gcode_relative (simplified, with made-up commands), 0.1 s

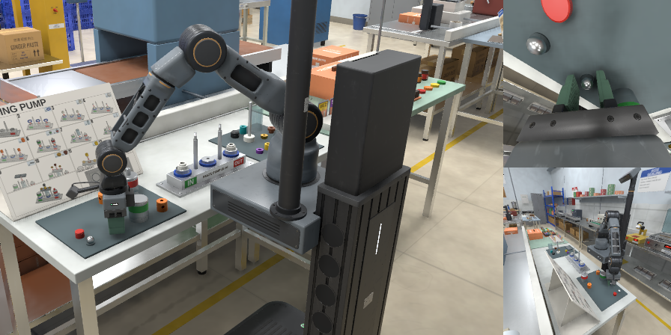R 293 414 18, 0 0 -100, 83 -56 0, 31. Base. Camera -704 1056 730, 59 -69 -43, -75 -66 4

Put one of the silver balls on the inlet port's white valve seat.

G91 G1 X0.0 Y0.0 Z0.0 A0.0 B0.0 C0.0 S13.7
